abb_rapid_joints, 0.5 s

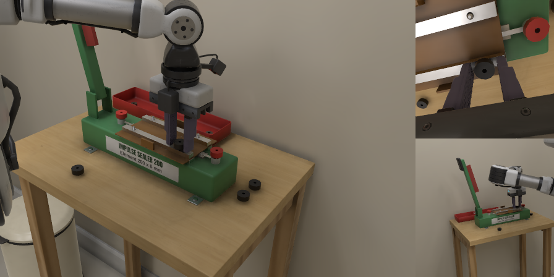R joints -59 105 91 118 77 82 -48, 668 -5 97, 0 0 -100, -18 -98 0, 31. Torso joints 590. Base. Camera 76 -327 487, 79 36 -49, 43 -90 5
MoveAbsJ [-59.0,104.6,91.0,117.9,77.4,82.4,-47.6], vmax, fine, tool0;
g_MoveTo 31.3;
Set_torso [589.8];
Set_base [0.0,0.0,0.0];

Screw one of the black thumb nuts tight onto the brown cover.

MoveAbsJ [-58.9,108.9,93.3,118.2,74.9,78.4,-110.0], vmax, fine, tool0;
g_MoveTo 30.8;
Set_torso [588.1];
Set_base [0.0,-0.1,0.0];
